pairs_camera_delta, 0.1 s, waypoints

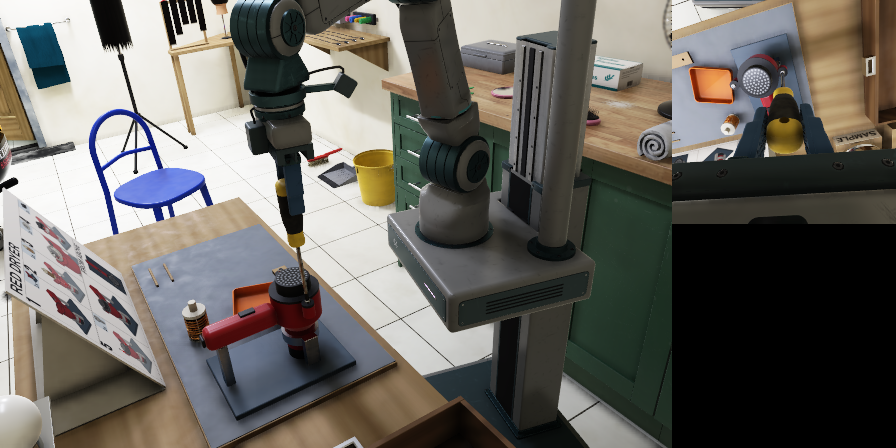R -59 -34 743, 9 87 48, 33 43 -84, 32. Base. Camera 647, -9 -87 -48

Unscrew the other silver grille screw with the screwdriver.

position x=+1 y=+3 z=+2 rotation rx=-1.2 ry=-16.5 rz=-9.3 grip=-9 | base forward=+0 left=+0 turn_left=+0.0
